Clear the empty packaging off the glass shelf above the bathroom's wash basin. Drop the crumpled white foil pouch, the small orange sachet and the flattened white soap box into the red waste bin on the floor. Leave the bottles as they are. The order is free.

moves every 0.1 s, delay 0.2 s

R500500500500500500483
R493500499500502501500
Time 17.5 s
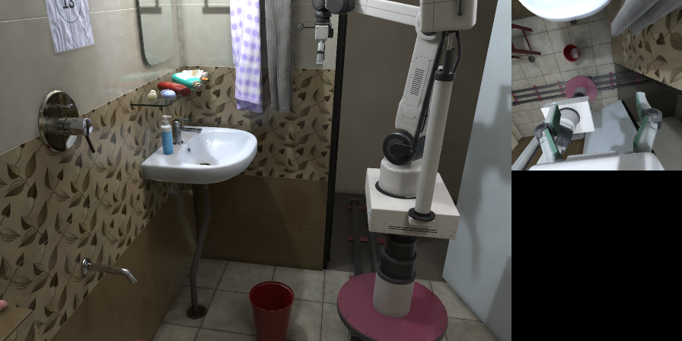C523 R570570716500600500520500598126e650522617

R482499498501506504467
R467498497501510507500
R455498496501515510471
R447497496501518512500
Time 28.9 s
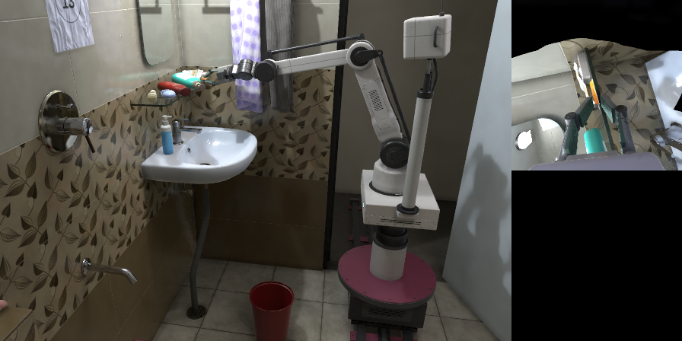C523 R440597774421526555522596485013e610560702

hold
hold
R502499499
R504497497
R509496493
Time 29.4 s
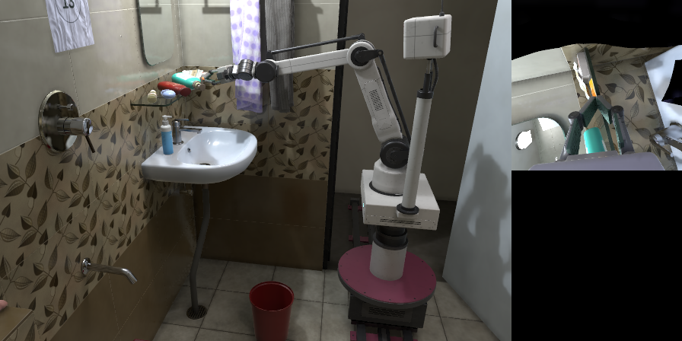C523 R440597773421526555522596485000e610560702

R514495490
R521494485
R527495481
R530504472500498497500
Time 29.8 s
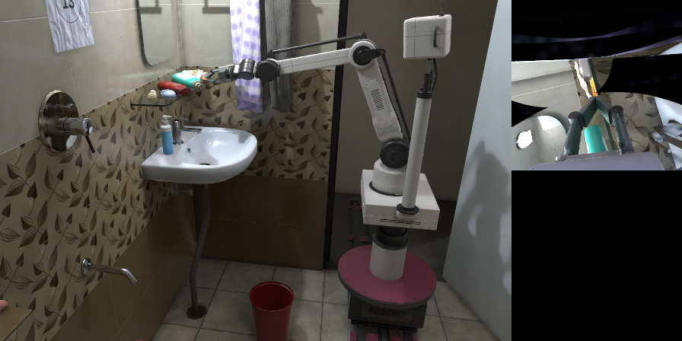C523 R444595771421526555522596485000e615558701

R533515463501495493500
R537524456502493489500
R541528452502492487500
R544530452502491485500
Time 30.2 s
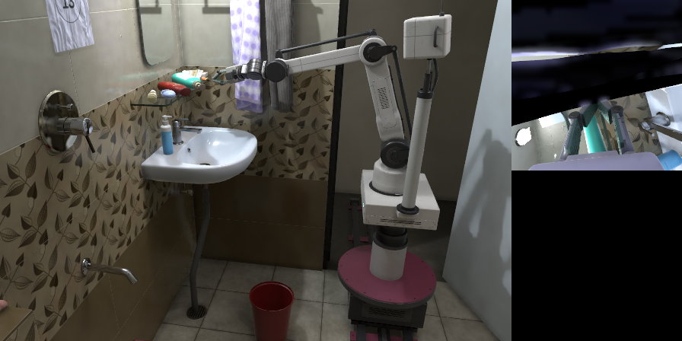C523 R454598761420529553526596487000e626554696

R546531452502490485500
R548531453503489484500
R549531454503488484500
R549531454503487483500
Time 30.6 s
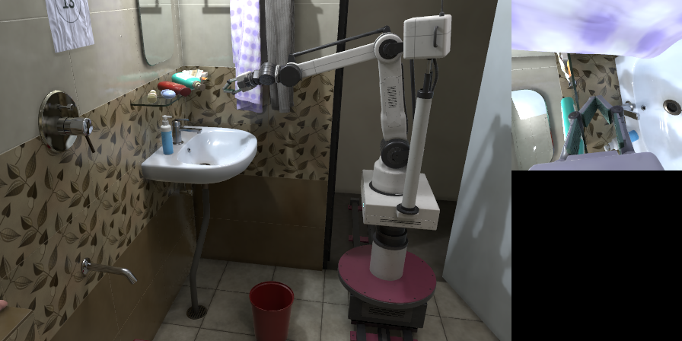C523 R468607745421540546542591493000e640551692

R549531454503486483500
R549532454504485482500
R548533454504484482500
R546535455504483481500
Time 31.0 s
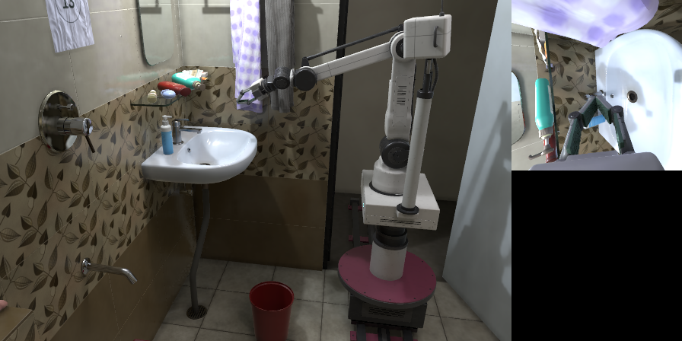C523 R485618730423553537558581504000e655550689

R543536455504483482500
R539538457504482482500
R536539459504482482500
R531542461505482482500
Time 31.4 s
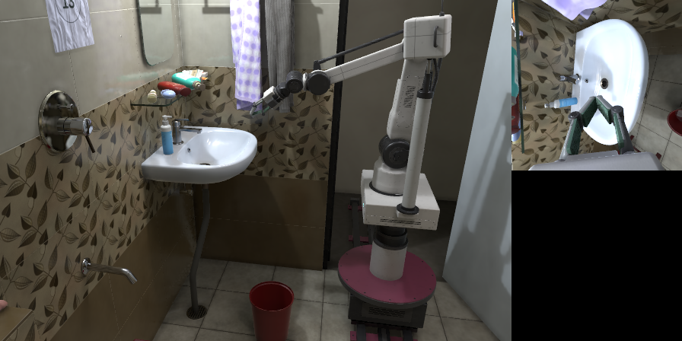C523 R500629715429566526571568520000e665550688

R527543462505481482500
R523546464504481483500
R519548466504481483500
R516551467504481484500
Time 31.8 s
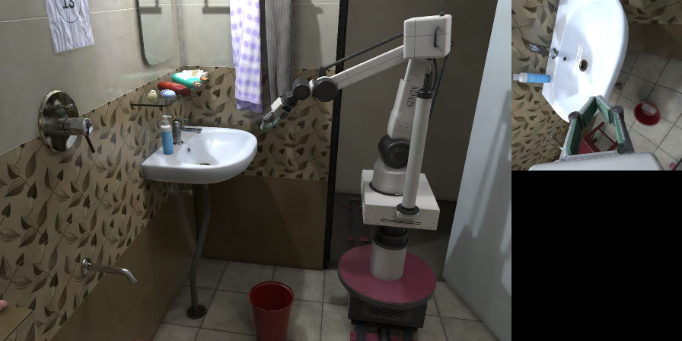C523 R510643702439578517576551540000e666551689

R512554468504480484500
R509557470503480484500
R506560471503480484500
R504563473503480484500
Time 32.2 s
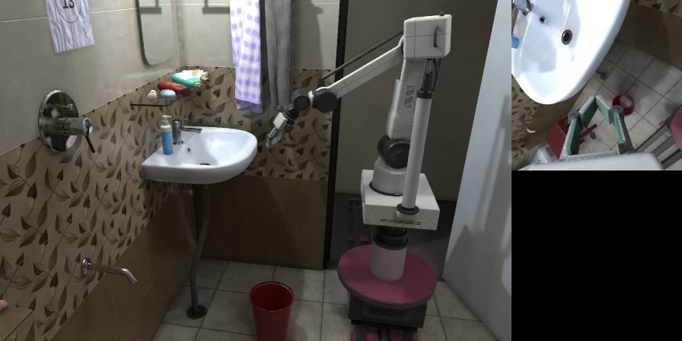C523 R516660691451587509573535558000e655550689

R502565474503480485500
R500567475503480485500
R498568477503480486500
R497569478503481486500
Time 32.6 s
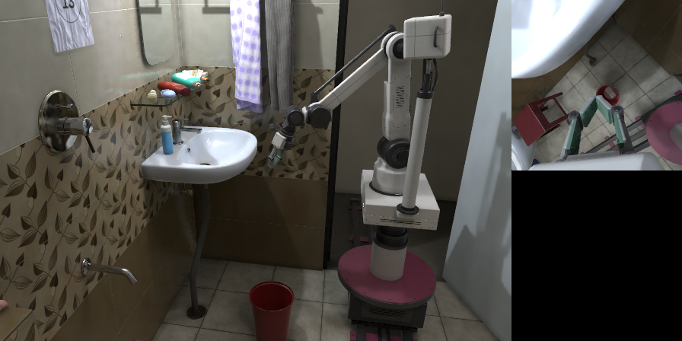C523 R517681682465594503562521575000e634552687

R496569479503481487500
R496569479502482487500
R496569480502482487500
R496570481502482487500
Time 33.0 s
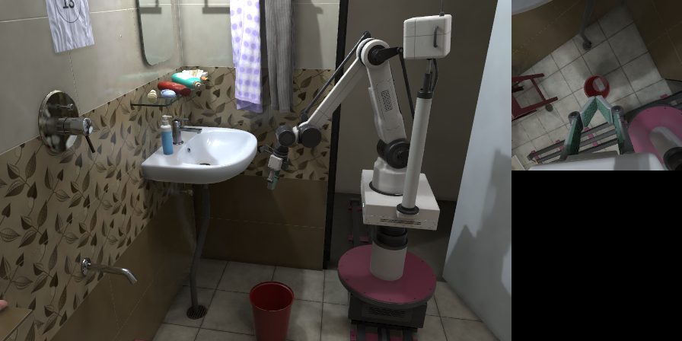C523 R516705675479598500546509588000e608560684

R496570482502483488500
R497570482501483488500
R498570482501483489500
R498570482501484489500
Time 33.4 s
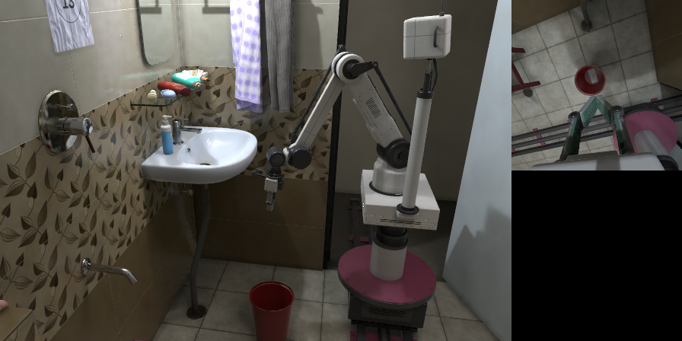C523 R514728668493600500528502596000e584575678

R499570482501484489500
R500570481501484489500
R502570481501484489500
R503569481501485489500
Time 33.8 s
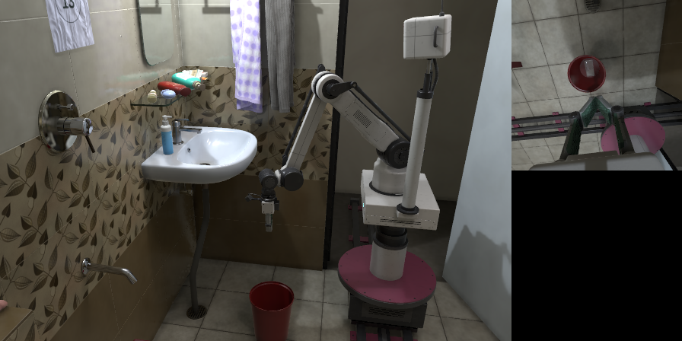C523 R514751662505600501510498600000e566595672

R503569481500485489500
R503569481500486490500
R504569481500486490500
R504569481500487491500
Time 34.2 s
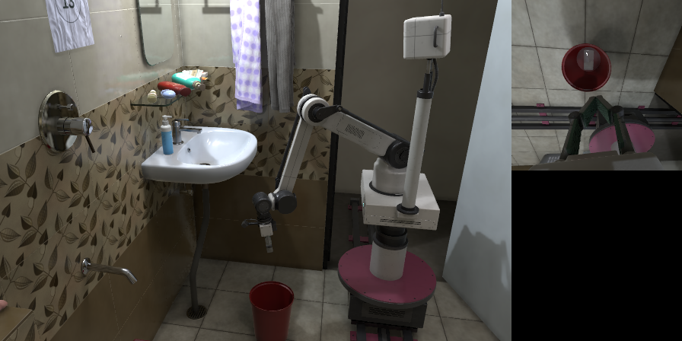C523 R514775656517598504491498600000e554617665

R503566482500488491500
R501556485500490493500
R500543488500492495500
R500526493
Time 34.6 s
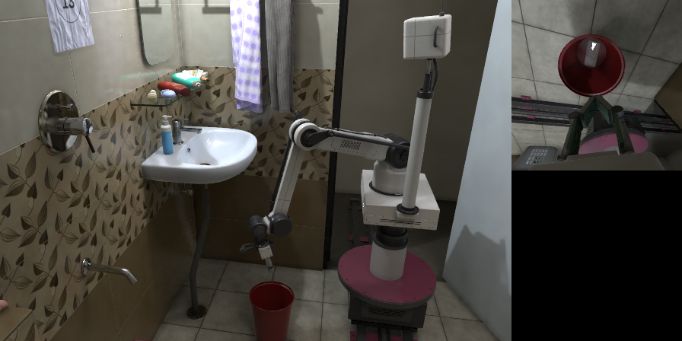C523 R515797650527596507477499597000e549641659

R500513497
hold
hold
hold
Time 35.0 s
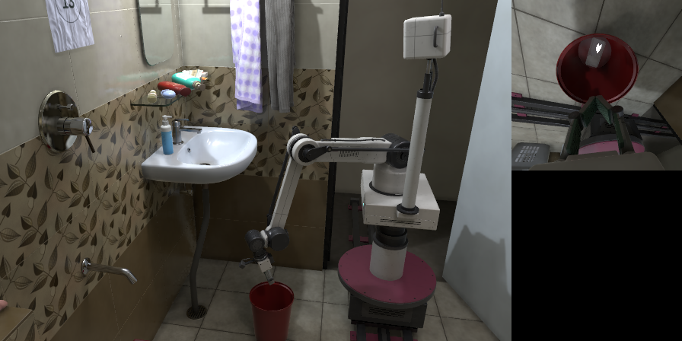C523 R515806648529595509471500596000e548648657

R500488503500502501510
R500475507500504503518
R499457512500508505500
R498445516500510507519
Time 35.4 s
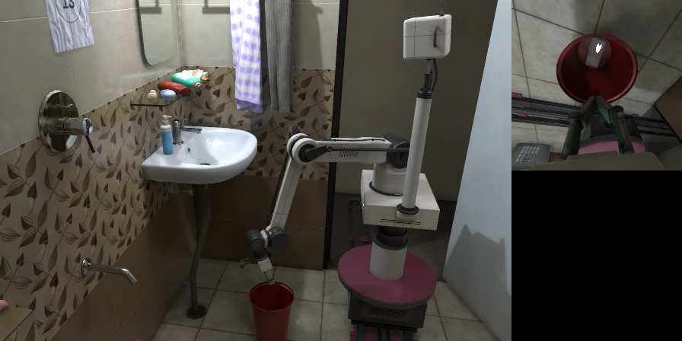C523 R516803648528596508473500596008e548644658

R497436518500512508500
R497433520500513509510
R497432521500514510500
R498431521499515510511
